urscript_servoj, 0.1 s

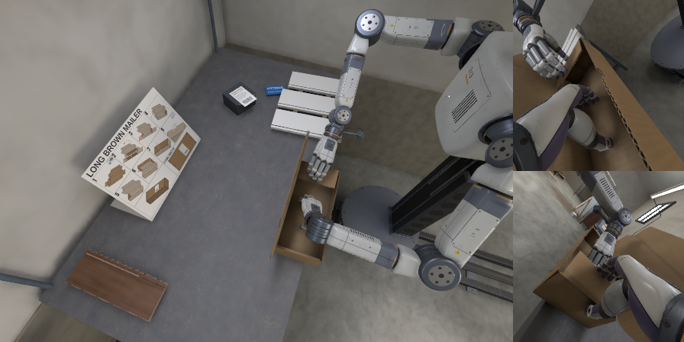R joints 86 14 -124 95 -20 -10 93, 483 131 84, 26 31 -92, 5 94 33, 71, tips 14 5 124, 22 94 125, 4 87 125, -12 86 121, -27 88 109. L joints 18 44 -20 86 84 -76 -96, 502 293 17, 26 -5 -96, 14 99 -2, 80, tips 14 1 124, 20 -94 125, 4 -94 125, -13 -95 121, -27 -94 107. Torso joints 750. Base. Camera 610 689 982, 10 -49 -86, -98 -20 0
servoj([1.4983, 0.2366, -2.1703, 1.6564, -0.3518, -0.1700, 1.6192]) # right
rq_move(67) # right
set_thumb([0.014, 0.005, 0.124]) # right
set_index([0.022, 0.094, 0.125]) # right
set_middle([0.004, 0.087, 0.125]) # right
set_ring([-0.012, 0.086, 0.121]) # right
set_little([-0.027, 0.088, 0.109]) # right
servoj([0.3109, 0.7622, -0.3550, 1.4970, 1.4746, -1.3216, -1.6778]) # left
rq_move(41) # left
set_thumb([0.014, 0.001, 0.124]) # left
set_index([0.020, -0.094, 0.125]) # left
set_middle([0.004, -0.094, 0.125]) # left
set_ring([-0.013, -0.095, 0.121]) # left
set_little([-0.027, -0.094, 0.107]) # left
set_torso([0.750])
set_base([0.000, 0.000, 0.0000])

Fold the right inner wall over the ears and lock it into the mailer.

servoj([1.5463, 0.1623, -2.2525, 1.6355, -0.2871, -0.2043, 1.6315]) # right
rq_move(75) # right
set_thumb([0.015, 0.006, 0.125]) # right
set_index([0.021, 0.091, 0.125]) # right
set_middle([0.004, 0.086, 0.125]) # right
set_little([-0.028, 0.088, 0.109]) # right
servoj([0.3126, 0.7538, -0.3658, 1.4780, 1.4602, -1.3154, -1.6874]) # left
rq_move(46) # left
set_thumb([0.015, 0.000, 0.124]) # left
set_index([0.021, -0.094, 0.125]) # left
set_middle([0.004, -0.093, 0.125]) # left
set_little([-0.028, -0.096, 0.107]) # left
set_base([0.000, 0.000, 0.0001])
